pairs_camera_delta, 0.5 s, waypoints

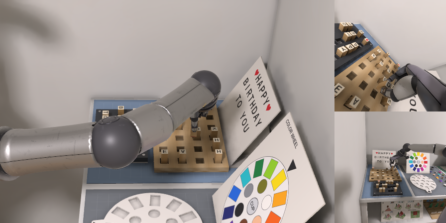R 66 31 1362, -4 80 59, 7 -59 80, 5, tips 13 26 104, 13 51 105, 5 37 56, -8 34 50. Base. Camera 927, 4 -80 -60

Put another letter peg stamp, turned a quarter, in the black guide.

position x=-83 y=-11 z=+6 rotation rx=-1.2 ry=+29.8 rz=+22.0 grip=-5 thumb thumb_x=+0 thumb_y=+7 thumb_z=-2 index index_x=+1 index_y=-6 index_z=-2 middle middle_x=+0 middle_y=+0 middle_z=+0 ring ring_x=+0 ring_y=+0 ring_z=+0 | base forward=+0 left=+0 turn_left=+0.0
